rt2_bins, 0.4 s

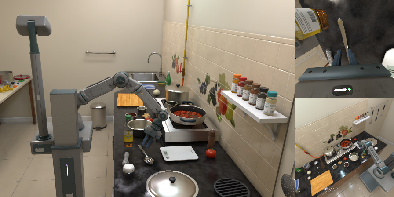R -90 -482 50, -16 50 -85, -7 -87 -50, 20. Base. Camera -1566 -272 861, 94 -14 -31, -14 -99 3

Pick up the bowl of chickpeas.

0 158 115 162 114 122 105 208 128 128 128
